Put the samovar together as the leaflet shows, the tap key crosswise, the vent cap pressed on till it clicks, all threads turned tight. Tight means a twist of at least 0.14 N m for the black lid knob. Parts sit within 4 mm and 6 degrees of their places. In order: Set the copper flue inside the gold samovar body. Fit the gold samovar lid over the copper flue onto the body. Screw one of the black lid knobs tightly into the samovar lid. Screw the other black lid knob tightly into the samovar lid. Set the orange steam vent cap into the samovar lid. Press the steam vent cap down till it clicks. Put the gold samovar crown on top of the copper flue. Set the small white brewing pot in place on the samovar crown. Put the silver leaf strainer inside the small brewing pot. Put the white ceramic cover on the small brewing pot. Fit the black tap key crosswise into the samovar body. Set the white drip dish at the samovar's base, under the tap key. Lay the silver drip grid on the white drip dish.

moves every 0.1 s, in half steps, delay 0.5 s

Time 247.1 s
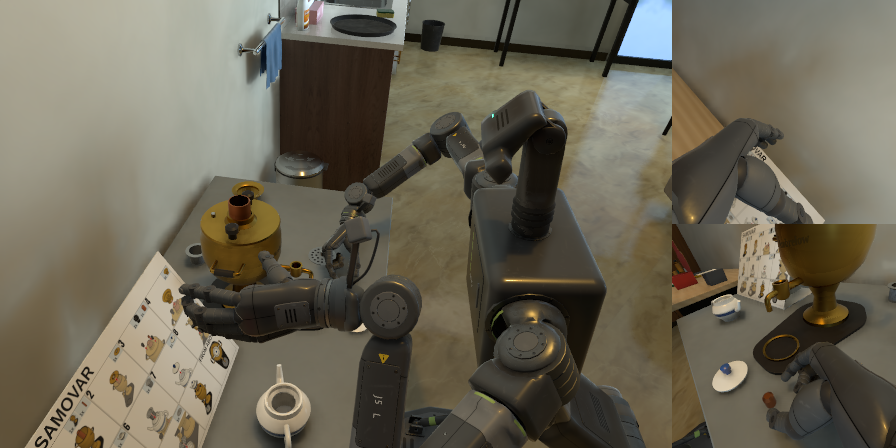C536 R517721491530567432409500459024t515520624i515575625m506543574r490540566l479539560e584648558 L469613373434524572574501567096t515512623i521394624m504394625r487393622l472396602e521668313

Rt500506499i500494499m500500498r500500498l500501498
Rt500503500i500497500m500500501r501500500l500501500
Rt500503500i500497500m500500501r500500501
Rt500502501i500498501r500500501l500500501
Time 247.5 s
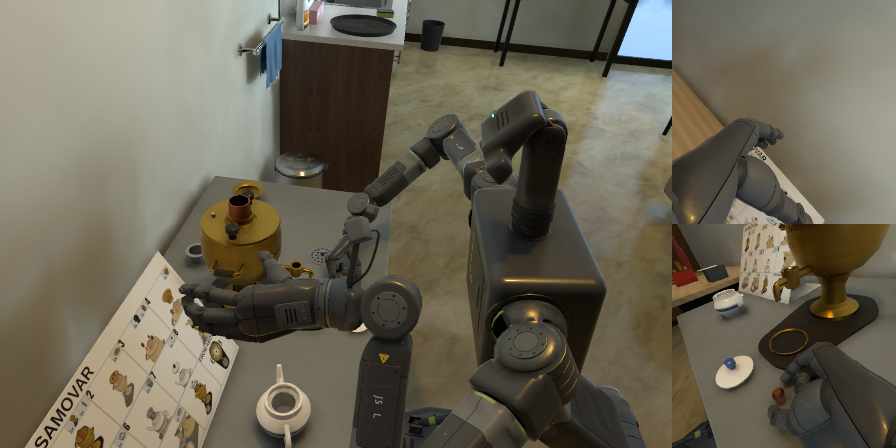C536 R519725488530567432409500460018t515524624i515571625m506543574r490540566l479539560e582649557 L469613373434524572574501567096t515512623i521394624m504394625r487393622l472396602e521668313

Rt500503500i500497500
Rt500504500i500496500
Rt500504500i500495500
Rt500504500
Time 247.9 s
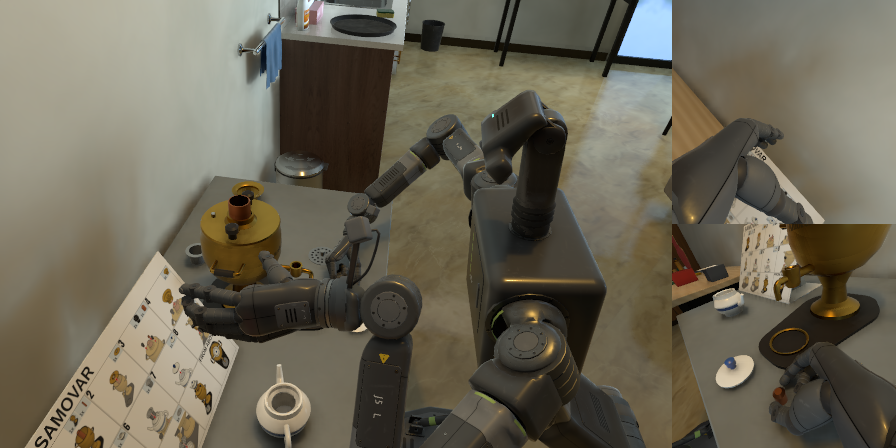C536 R519725488530567432409500460013t515528624i515568625m506543574r490540566l478540559e582649557 L469613373434524572574501567096t515512623i521394624m504394625r487393622l472396602e521668313

Rt499504500i500495500
Rt500502499i500497499
Rt500506498i501493498m500500498r500500498l501500498
Rm500500497r500500497
Rt501508498i501493498l501500497
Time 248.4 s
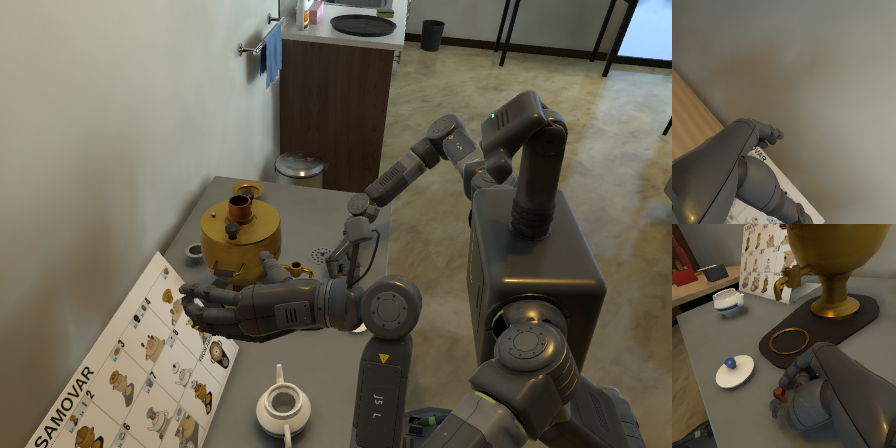C536 R519725488530567432409500460007t515532624i515563626m506543574r490540566l478539560e582649557 L469613373434524572574501567096t515512623i521394624m504394625r487393622l472396602e521668313

R500496500m500500497r500500497
R500488500m500500497r500500497l500500498
R500476500m500500497l500500498
R502460498m500500497r500500497l500500498
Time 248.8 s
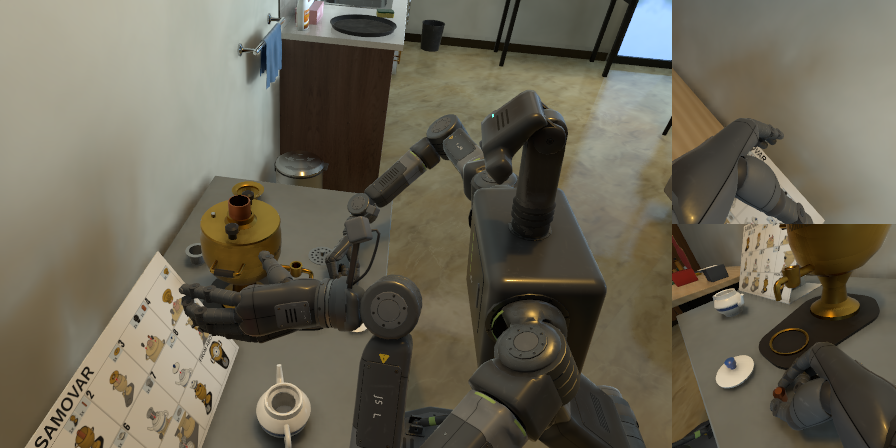C536 R519725488530567432409500460005t515533624i515562625m506543574r490540565l479539559e582649557 L469613373434524572574501567096t515512623i521394624m504394625r487393622l472396602e521668313

R502448498
R502436500m500500497r500501498l500501498
R502432500
R502452500
